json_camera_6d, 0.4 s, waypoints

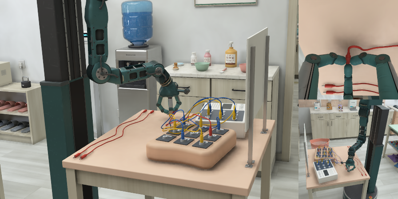R 97 70 1875, 5 96 27, -83 19 -53, 9, tips 0 -14 137, 12 7 136, -10 6 135. Base. Camera 552, -4 -97 -24
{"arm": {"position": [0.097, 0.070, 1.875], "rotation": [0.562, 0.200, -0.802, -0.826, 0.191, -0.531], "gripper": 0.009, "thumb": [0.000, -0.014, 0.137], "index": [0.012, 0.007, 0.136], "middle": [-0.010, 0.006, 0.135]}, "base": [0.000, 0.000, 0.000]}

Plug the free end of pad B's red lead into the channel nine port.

{"arm": {"position": [0.098, 0.077, 1.877], "rotation": [0.547, 0.200, -0.813, -0.835, 0.195, -0.515], "gripper": 0.000, "thumb": [0.000, -0.010, 0.134], "index": [0.008, 0.005, 0.134], "middle": [-0.008, 0.004, 0.134]}, "base": [0.000, 0.000, 0.000]}
